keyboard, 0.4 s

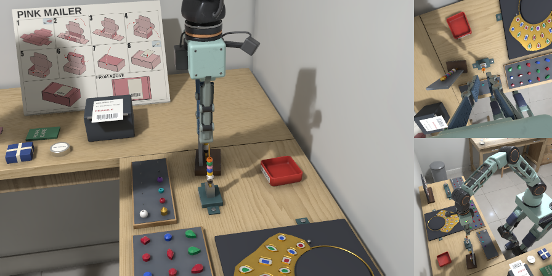R -13 423 724, -1 100 0, 17 0 -99, 22. Base. Camera 594, -1 52 85, 100 2 0

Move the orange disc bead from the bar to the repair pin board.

> d6 f44 s2
